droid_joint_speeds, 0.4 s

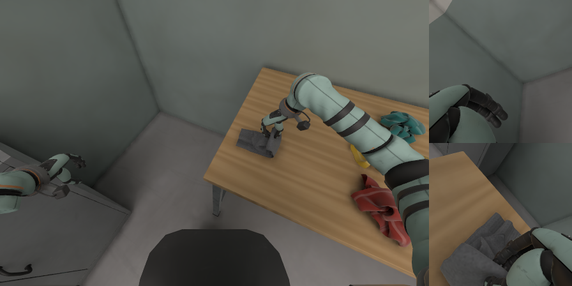R joints 50 50 -34 101 104 -107 15, 484 -207 69, -14 -31 -94, 39 86 -34, 8, tips 13 29 104, 18 50 105, 3 50 104. L joints -45 88 26 142 46 -61 93, 334 395 92, 9 1 -100, -97 -23 -9, 34, tips 13 -16 104, 18 -63 105, 3 -62 105. Torso joints 225. Base. Head 0 48. Camera 145 1 536, 55 0 -83, 0 -100 0

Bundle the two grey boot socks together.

[-0.51, 0.11, 0.50, 0.20, -0.04, 0.49, -0.51, 0.91, 0.000, 0.000, 0.000, 0.000, 0.000, 0.000, 0.000, 0.004, 0.001, 0.00, 0.00, 0.00, 0.00, 0.00, 0.00, 0.00, 0.58, 0.000, 0.000, 0.000, 0.000, 0.000, 0.000, 0.000, 0.000, 0.000, 0.000, 0.000, 0.000, 0.000, 0.00, 0.00]
